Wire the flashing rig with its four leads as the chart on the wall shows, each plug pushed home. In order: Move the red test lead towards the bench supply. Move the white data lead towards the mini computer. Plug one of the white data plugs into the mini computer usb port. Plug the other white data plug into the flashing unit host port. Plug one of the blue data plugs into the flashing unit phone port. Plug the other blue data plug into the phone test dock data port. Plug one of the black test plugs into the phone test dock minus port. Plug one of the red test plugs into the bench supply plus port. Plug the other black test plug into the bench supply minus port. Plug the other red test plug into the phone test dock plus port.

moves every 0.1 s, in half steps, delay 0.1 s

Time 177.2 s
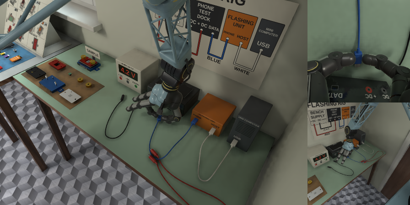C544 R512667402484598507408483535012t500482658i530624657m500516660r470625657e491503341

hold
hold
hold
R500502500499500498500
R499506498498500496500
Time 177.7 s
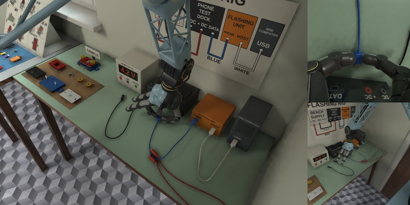C544 R512667402484598506408483535012t500482658i530624657m500516660r470625657e491504341

R497506499498500496500
R499506498498500496500
R500506500
R500506500499500498500
hold
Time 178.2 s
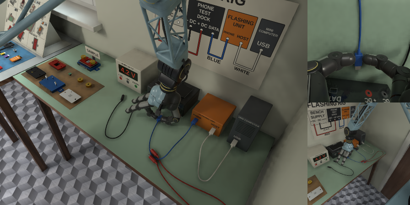C544 R512669402487599505408486535012t500481658i530624657m500517660r470625657e489503344

Rt500501501
Rm500498501
Rt500502499i500499501m500498499
Rt500504498i500497503m500495497r500497503
Rt500505497i500494505m500492496r500492507
Ri500492506r500491508
R497496499i500492506m500493497r500491507
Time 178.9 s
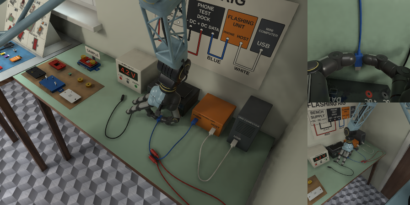C544 R512669402487599505408486536011t500482658i530621660m500516659r470620661e489503344

R497490497498500496500i500492506r500491507
R496480495498500494500i500492505r500493505
R494474496497500493500i500492505r500493505
R495476493497500493500i500492505r500496502
R497486497498500496500i500493504r500497502
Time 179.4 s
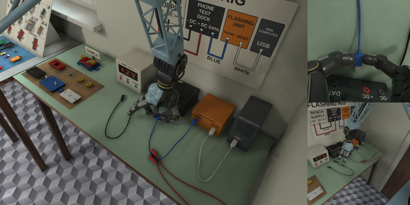C544 R511665401491600504407490536011t500482658i530609668m500516659r470609670e486499346

Ri500493504r500498501
Ri500493504r500496502
R502500499
Ri500495503r500497502
R503500501t500506497m500491496r500497501
